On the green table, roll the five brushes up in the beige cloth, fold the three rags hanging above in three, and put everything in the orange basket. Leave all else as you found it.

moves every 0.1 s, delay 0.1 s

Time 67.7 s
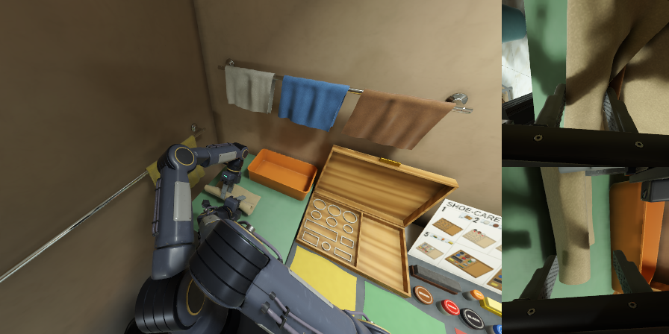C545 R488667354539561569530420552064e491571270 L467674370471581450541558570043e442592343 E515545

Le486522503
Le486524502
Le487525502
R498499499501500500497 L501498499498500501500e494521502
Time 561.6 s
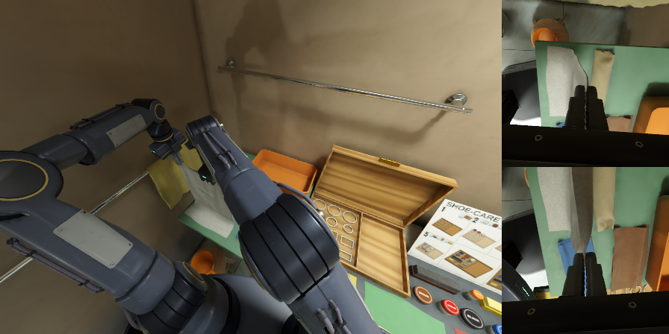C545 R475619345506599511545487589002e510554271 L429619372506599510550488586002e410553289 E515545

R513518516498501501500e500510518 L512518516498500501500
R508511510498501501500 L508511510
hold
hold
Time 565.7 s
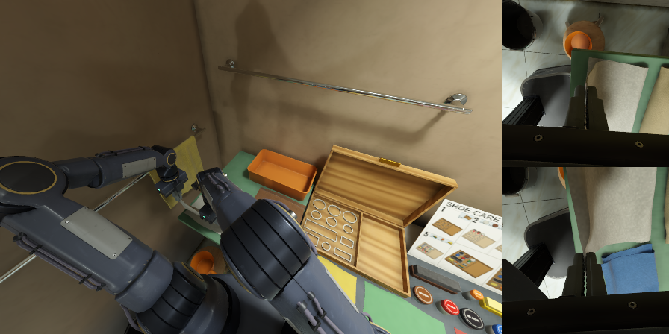C545 R467656327497600494550507587002e504559271 L421656353496600494549507587002e404558291 E515545

hold
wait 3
R500499500
hold
R501500499
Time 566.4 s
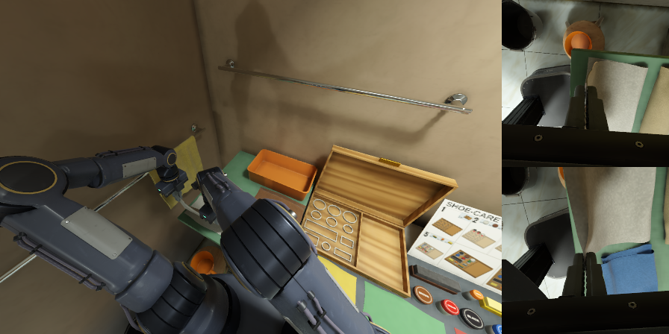C545 R467656327497600494550507587002e504559271 L421656353496600494549507587002e404558292 E515545

hold
hold
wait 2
R505509505497500502500 L505509505497500502500
R509520511494500504500 L509519511493500503500
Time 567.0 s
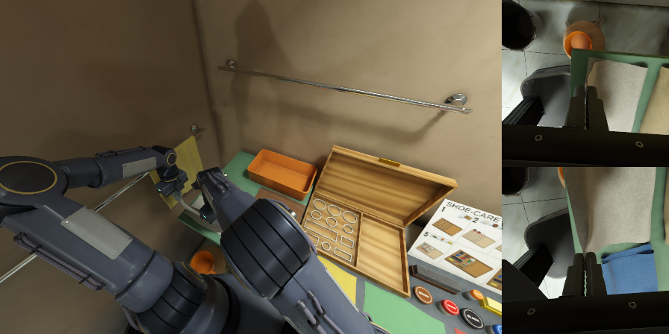C545 R467656327497600494550507587002e504559271 L421656353496600494549507587002e404558291 E515545

R511524515493500505500 L511524515492500504500
R510523514493500505500 L510523514493500505500
R509520512493500504500 L510520512493500505500
R510520511492500504500 L510519512493500505500
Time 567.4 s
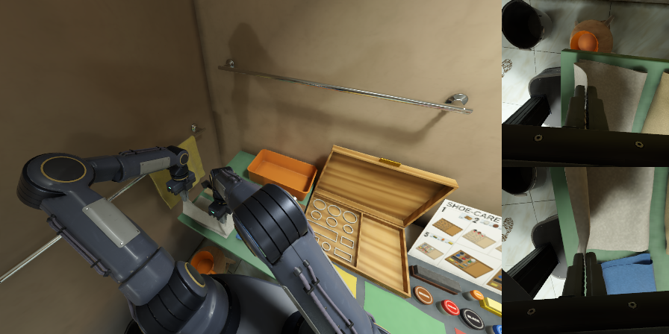C545 R471665333491598484549518585002e507565283 L425665359491598483549519585002e403569306 E515545

R509518512493500504500 L509518512493500504500
R509517512493501504500e507521524 L508517512493500504500
R508516511494500504500e507521523 L508516511494500504500
R509515510494500504500e509521522 L508515511494500504500
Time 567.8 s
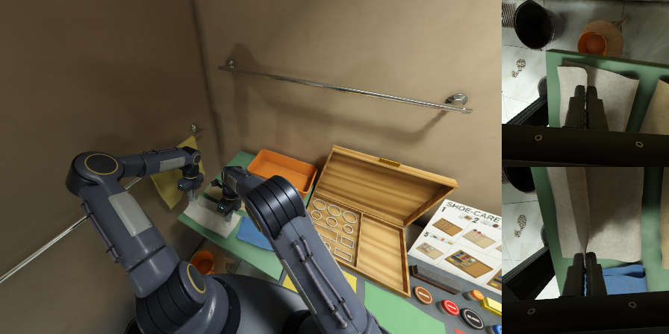C545 R474673338485595474548530582002e510573294 L428673364485595473547531583002e406579319 E515545

R509514510493500504500e510523521 L508514511494500504500
R508513511493500505500 L509513511493500504500
R508512511494500504500 L508512510494500504500
R507510509494500504500 L507510508494501504500
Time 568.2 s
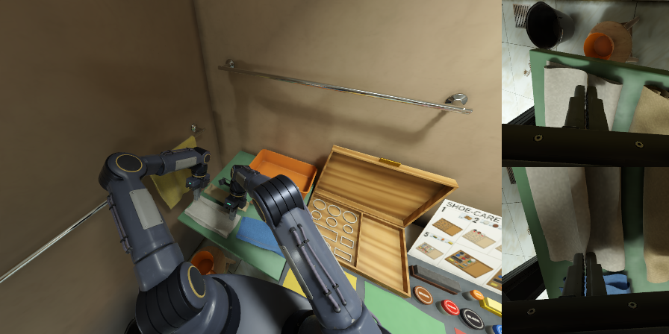C545 R478680343480591464545541579002e514582303 L432680370480591464545542579002e412589329 E515545

R504506504 L504505505
L502501501499500501500
hold
R501499498
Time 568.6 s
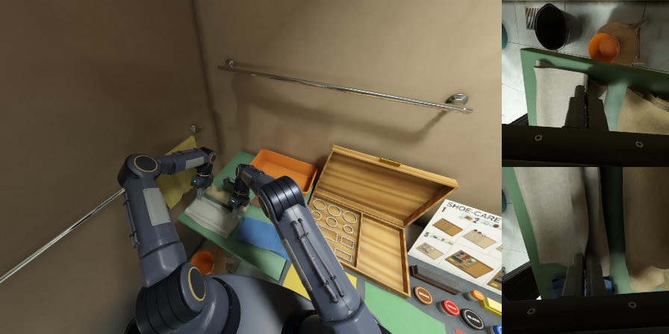C545 R479683346476588459544547577002e517588308 L433683372476588459544548576002e417594334 E515545

hold
hold
L501499499
R501499499500500500510 L501499499500500500511
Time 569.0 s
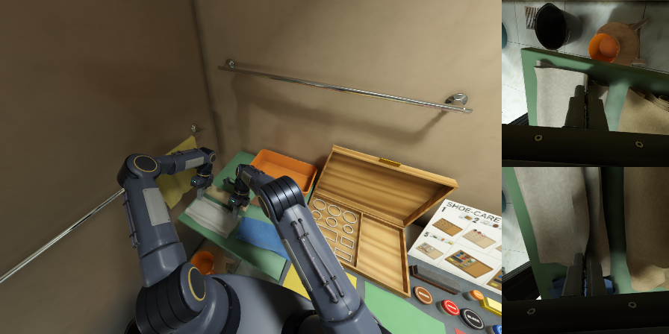C545 R479683346477588459544547577002e517588308 L433683372476588459544547576002e417594334 E515545

hold
hold
hold
hold
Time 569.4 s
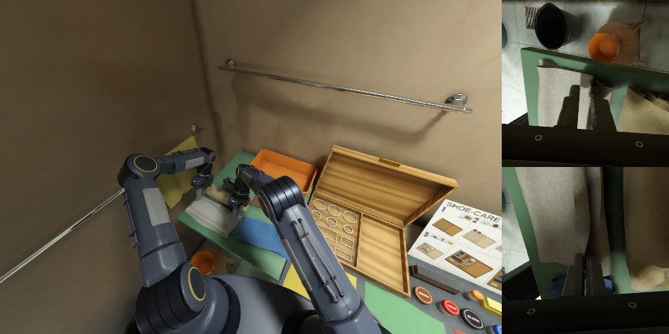C545 R480683346477588459544547577009e517588308 L433683372477588459544547576013e417594334 E515545

hold
hold
R502498502 L502498502
R504497505 L504497505
R506496508 L506496508
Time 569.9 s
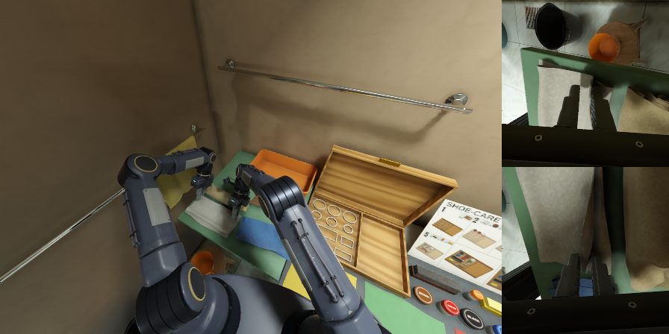C545 R480682346477588459544547577012e517588308 L434683373477588459544547576013e417594334 E515545

R507495509500500500503 L507494509
R507493509501500499503 L506492509501500499500e504504503
R506490508502500499500 L505490508503500499503e501501501
R505486507503500499500 L505486508504500499500
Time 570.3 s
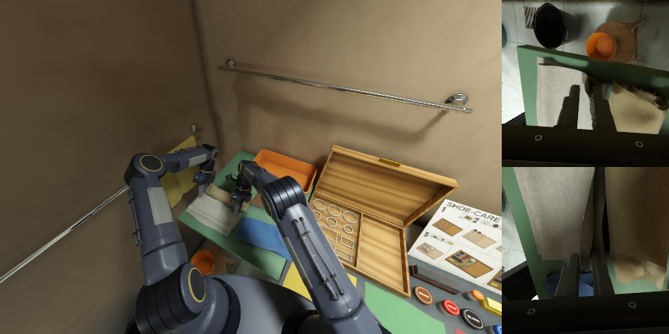C545 R482681350477589460544546577015e518590309 L436680377477588459544547576013e419595336 E515545

R505484506503500498500 L505484507503500498500
R503489503 L504489504
hold
R501500499501500500500
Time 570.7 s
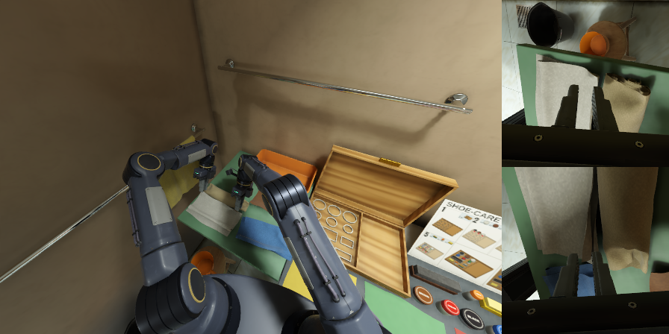C545 R484675354479590463545543578015e519587309 L437675380479590462545543578016e420593336 E515545

hold
hold
hold
R506492507506500497504 L504493508507500497504
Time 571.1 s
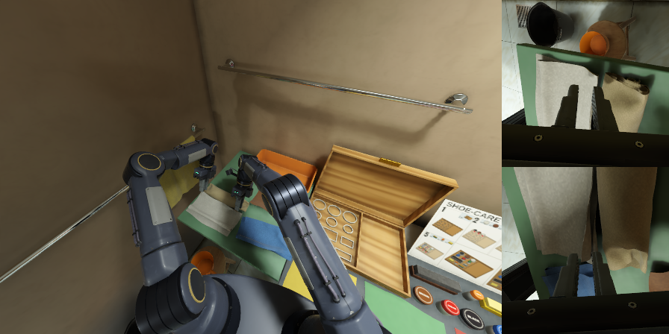C545 R484676354479591463545542579015e519587308 L438675380479590462545543578016e420593336 E515545

R511487516512500494508 L508487517512500494508
R512487518515500492500 L509487520515500492500
R512493516514500491510 L509493519514500492510
R510497515513500492500 L508498516513500492500
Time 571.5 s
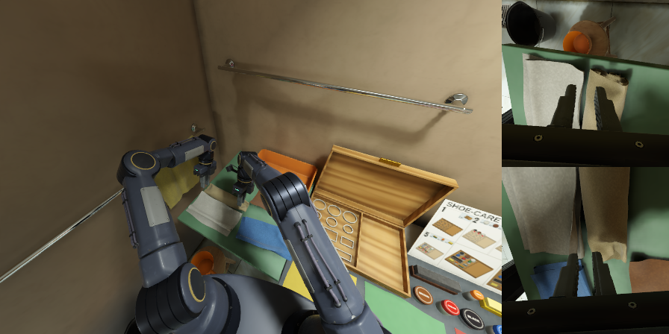C545 R487672359486596476548528583019e517582305 L440672386486596475548528583024e417589333 E515545

R509502514512500493500 L507501514512500493500
R508507511512500494500 L506506512512500493500
R507509509511500494500 L506509510511500494500
R505506505507500496500e488503494 L504506506507500496500
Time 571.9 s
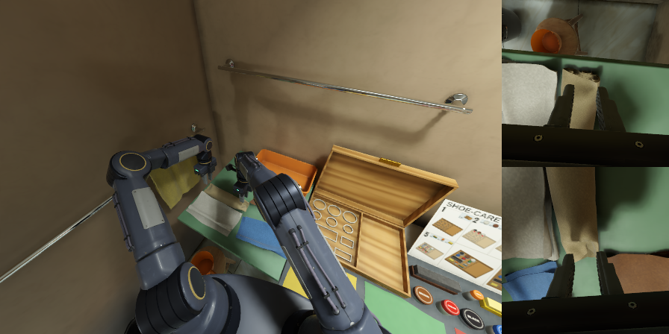C545 R491673365496600494549507587025e513579301 L443673393496600493550508586026e413588330 E515545

Re494503498
R501500499
hold
R501500499 L500500498
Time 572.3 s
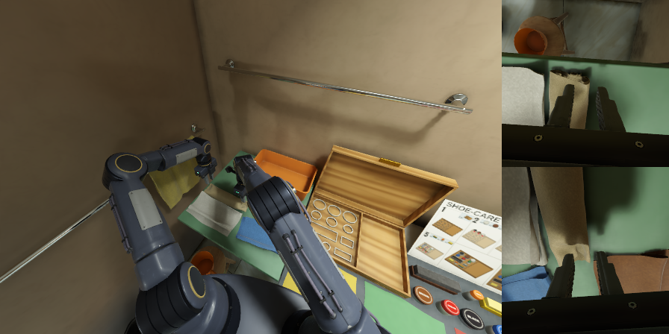C545 R492675367500600500550500587025e511580299 L444675395500600499550501587026e412588329 E515545

R501505499 L501505499
R501511499 L502511499e498511503
R501513500 L503512499
R501511500 L502512499
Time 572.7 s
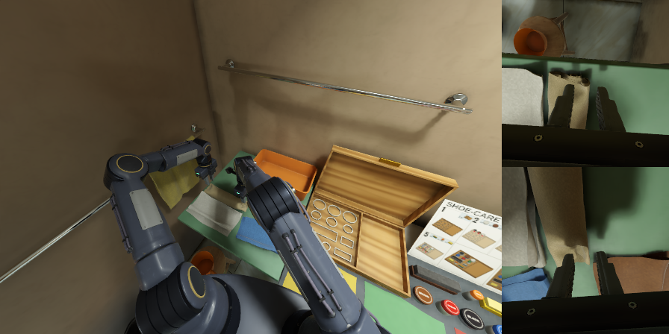C545 R492677367500600500550500587025e510581300 L444677395500600499550501587026e411590329 E515545

R501509499 L501509499
R501508498 L501507499
R501506499 L501505499
R501505499 L501505499
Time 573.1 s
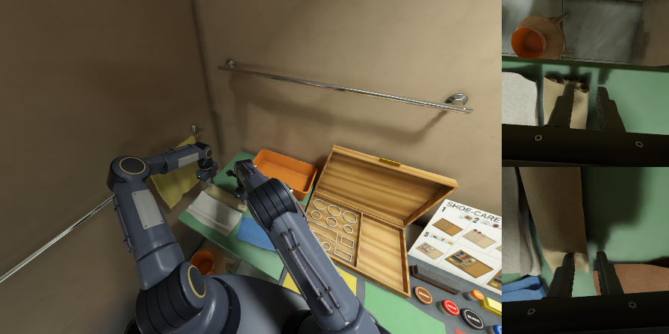C545 R492682367500600500550500587025e510583301 L444682395500600499550501587026e411592330 E515545

R501504499 L500505499
R501504499 L500504499
R501504499 L501504499
R501504499 L501504499
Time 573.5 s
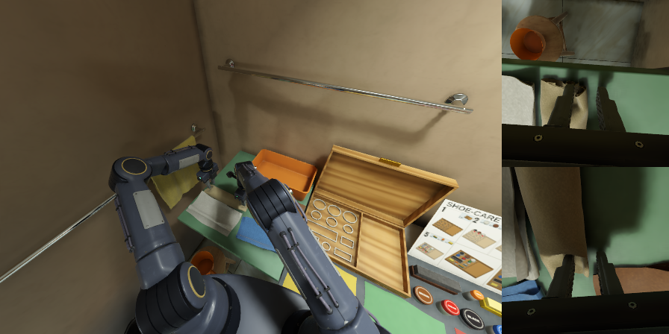C545 R492684367500600500550500587025e510585302 L444684395500600499550501587026e411594331 E515545

R501504499 L501504498
R501504499 L500504498
R500504499 L500503499
R500504499 L500504499
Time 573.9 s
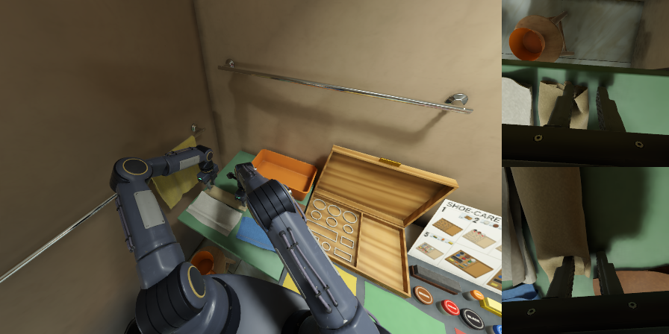C545 R492686367500600500550500587025e510586303 L444686395500600499550501587026e412595331 E515545

hold
hold
hold
R501503498501500500492 L500504498501500500492
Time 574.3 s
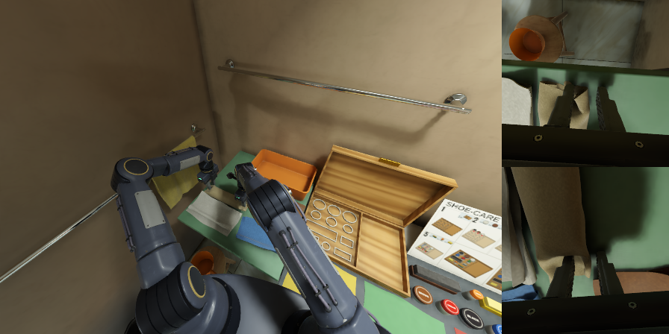C545 R492686368500600500550501587025e510586304 L444686395500600499550501587026e412595332 E515545

R500503498501500500484 L500504498501500500484
R500503497 L499504497
R500503497500500499475 L499504497500500500474
hold
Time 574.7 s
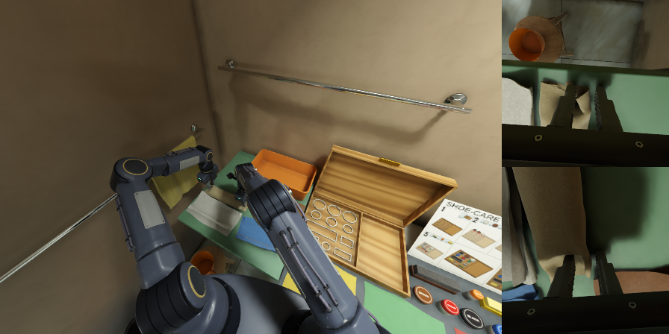C545 R492686367499600500550501587017e510586303 L444686395500600499550501587014e411595332 E515545

hold
hold
hold
hold
R502502499 L500502499
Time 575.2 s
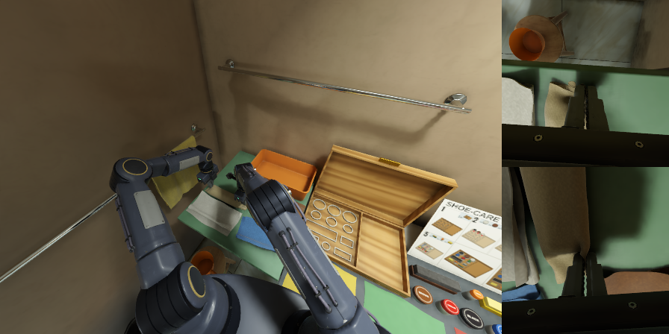C545 R491686368500600500550500587003e510586303 L444686395500600499550501587002e411595332 E515545

R502501499 L500500499
R502499499 L500498499
R501497498 L500496498
R501495498 L500495498
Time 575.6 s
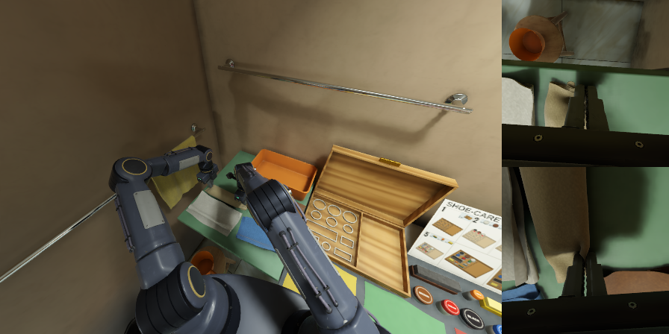C545 R492685367500600500550500587003e510585302 L444685394500600499550501587002e411594331 E515545

R501493498 L500493498
R501493498 L500493498
R500493498 L500492498
R500492498 L500492498
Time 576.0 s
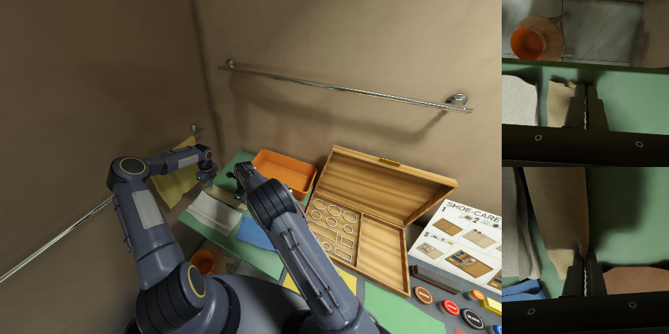C545 R492683367500600500550500587003e510584302 L444683394500600499550501587002e411593330 E515545

R500491498 L501492498
R500491498 L501492498
R500491498 L500491499
R500491498 L500490499
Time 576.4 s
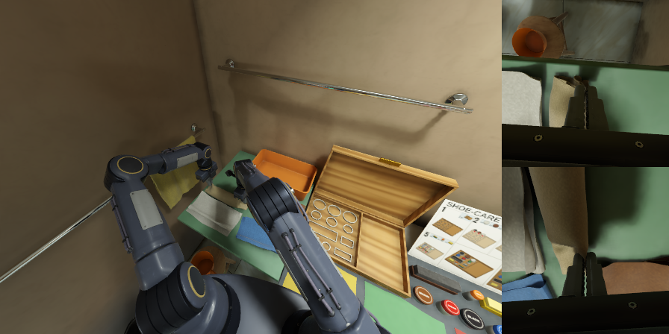C545 R492680366500600500550500587002e510582301 L444680394500600499550501587002e411591329 E515545

R500492498 L500490498
R501494498
hold
hold
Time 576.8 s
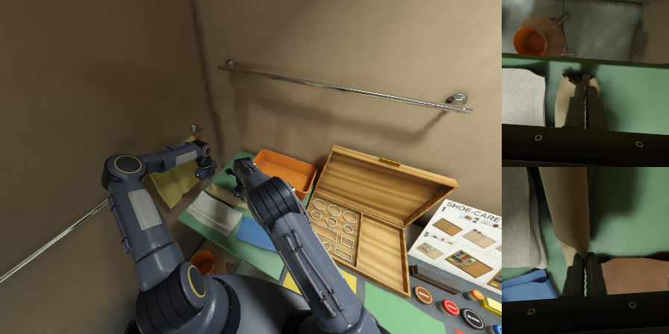C545 R491677366500600500550500587002e511580300 L443677393500600499550501587002e411589329 E515545

hold
hold
R500497498 L500496498
R500494498 L500493498
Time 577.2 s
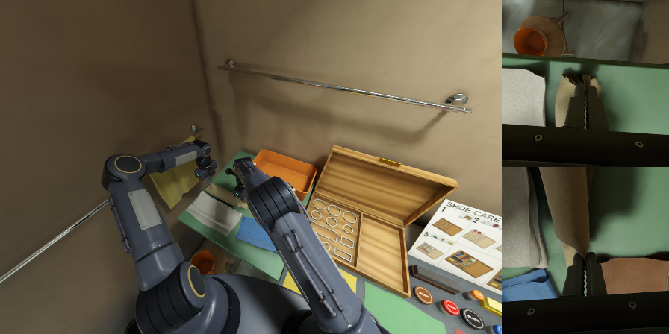C545 R492677366500600500550500587002e511580300 L443677393500600499550501587002e411589329 E515545

R500492497 L500491498
R500492497 L500492498
R500492498 L500492498
R501492499 L500492498
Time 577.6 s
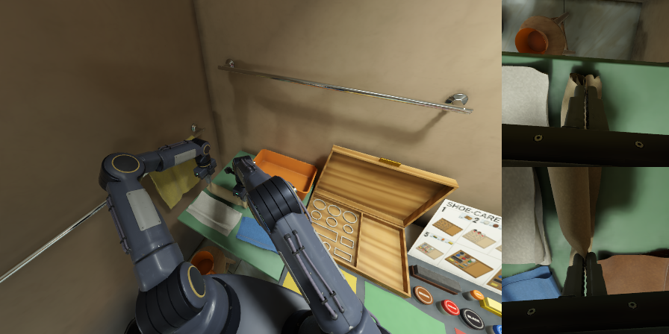C545 R491674365500600500549500587002e511578299 L443674393500600499550501587002e411587328 E515545

R501493499 L500492498
R501493498 L500493498
R500493498e497499498 L500493499
R501493498e497499498 L501492499e499501499
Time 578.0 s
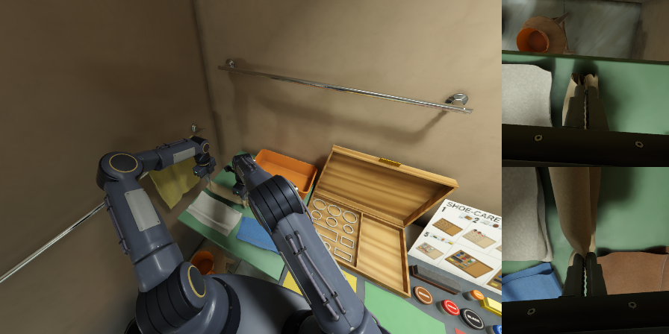C545 R491671365500600500550500587002e511577298 L443672393500600499550501587002e411586327 E515545

R500493498 L501492499
R501493498 L500493498
R501493499 L500493499
R501494499 L501494498
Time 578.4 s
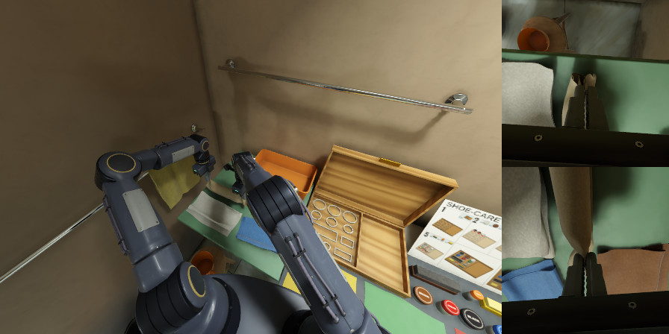C545 R491669365500600500550500587002e510576297 L443669393500600499550501587002e410585326 E515545

R501495499 L501495499
hold
hold
hold
